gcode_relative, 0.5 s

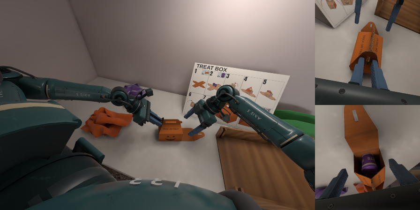R 465 109 81, -30 45 -84, -83 -56 0, 92. L 385 228 104, 39 -59 -70, -84 -55 0, 16. Base. Camera 99 46 511, 62 41 -67, 55 -84 0

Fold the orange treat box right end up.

T1 G91 G1 X8.3 Y-14.0 Z-35.3 A-4.2 B-2.8 C0.1 S91.7
